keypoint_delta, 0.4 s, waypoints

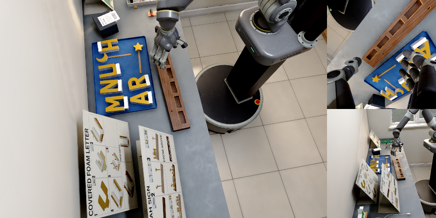R 20 935 645, 1 100 1, -61 1 -79, 107, tips 0 -66 176, 30 64 178, 0 64 178, -30 64 178. Base. Camera 1125, 0 94 35, 100 0 0

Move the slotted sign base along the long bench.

R517558422541501451456499545t500499500i500500500m500500500r500500500
